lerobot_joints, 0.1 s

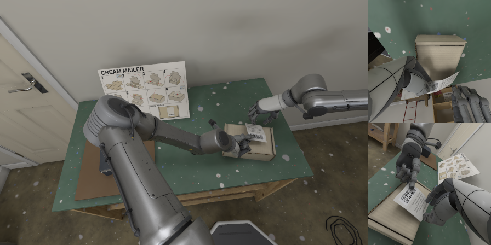R joints 78 54 -88 113 86 -35 -5, 595 -57 149, 1 1 -100, 19 98 1, 29, tips 15 28 134, 25 73 136, 6 73 135, -11 74 131. L joints 84 52 -122 116 -28 -9 -59, 524 -5 136, 39 -91 -14, 22 -5 97, 0, tips 18 -46 134, 18 -57 136, 7 -48 68, -11 -46 60. Torso joints 796. Base. Camera 184 251 823, 54 3 -84, -4 -100 -6
{"right_j1.pos": 78.2, "right_j2.pos": 53.7, "right_j3.pos": -87.6, "right_j4.pos": 112.9, "right_j5.pos": 85.9, "right_j6.pos": -35.2, "right_j7.pos": -4.9, "right_grip.pos": 28, "right_thumb_x.pos": 14.8, "right_thumb_y.pos": 28.0, "right_thumb_z.pos": 134.3, "right_index_x.pos": 24.8, "right_index_y.pos": 73.3, "right_index_z.pos": 135.5, "right_middle_x.pos": 6.4, "right_middle_y.pos": 73.4, "right_middle_z.pos": 135.5, "right_ring_x.pos": -11.4, "right_ring_y.pos": 74.1, "right_ring_z.pos": 130.8, "left_j1.pos": 84.5, "left_j2.pos": 51.8, "left_j3.pos": -122.1, "left_j4.pos": 116.0, "left_j5.pos": -28.5, "left_j6.pos": -9.0, "left_j7.pos": -59.3, "left_grip.pos": 0, "left_thumb_x.pos": 17.7, "left_thumb_y.pos": -45.5, "left_thumb_z.pos": 134.4, "left_index_x.pos": 17.7, "left_index_y.pos": -57.1, "left_index_z.pos": 135.5, "left_middle_x.pos": 6.7, "left_middle_y.pos": -48.3, "left_middle_z.pos": 68.3, "left_ring_x.pos": -10.9, "left_ring_y.pos": -46.4, "left_ring_z.pos": 60.2, "t1.pos": 796.4, "forward.pos": 0.0, "left.pos": 0.0, "turn_left.pos": 0.0}

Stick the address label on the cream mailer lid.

{"right_j1.pos": 76.2, "right_j2.pos": 51.5, "right_j3.pos": -90.1, "right_j4.pos": 111.6, "right_j5.pos": 81.2, "right_j6.pos": -32.5, "right_j7.pos": -2.8, "right_grip.pos": 29, "right_thumb_x.pos": 15.3, "right_thumb_y.pos": 27.6, "right_thumb_z.pos": 134.3, "right_index_x.pos": 24.7, "right_index_y.pos": 73.5, "right_index_z.pos": 135.6, "right_middle_x.pos": 6.4, "right_middle_y.pos": 73.5, "right_middle_z.pos": 135.6, "right_ring_x.pos": -11.4, "right_ring_y.pos": 74.5, "right_ring_z.pos": 130.8, "left_j1.pos": 83.1, "left_j2.pos": 51.2, "left_j3.pos": -121.7, "left_j4.pos": 115.1, "left_j5.pos": -28.9, "left_j6.pos": -9.3, "left_j7.pos": -59.6, "left_grip.pos": 0, "left_thumb_x.pos": 15.7, "left_thumb_y.pos": -56.6, "left_thumb_z.pos": 130.4, "left_index_x.pos": 19.7, "left_index_y.pos": -44.7, "left_index_z.pos": 130.9, "left_middle_x.pos": 6.7, "left_middle_y.pos": -48.3, "left_middle_z.pos": 68.2, "left_ring_x.pos": -10.8, "left_ring_y.pos": -46.2, "left_ring_z.pos": 60.5, "t1.pos": 795.4, "forward.pos": 0.0, "left.pos": 0.0, "turn_left.pos": 0.0}
